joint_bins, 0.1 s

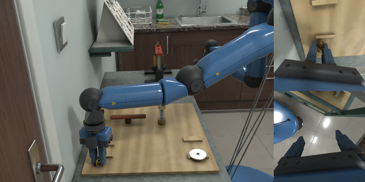R joints 46 -10 126 7 -111 90, 307 -412 761, 15 1 -99, 72 -69 11, 94. L joints 26 57 36 0 -93 61, 661 494 827, 0 0 -100, -100 7 0, 19. Torso joints 571. Base. Camera 364 1203 1408, 20 -89 -40, -98 -20 -4

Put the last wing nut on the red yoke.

128 128 128 128 128 128 255 128 129 133 128 122 128 30 128 128 128 128
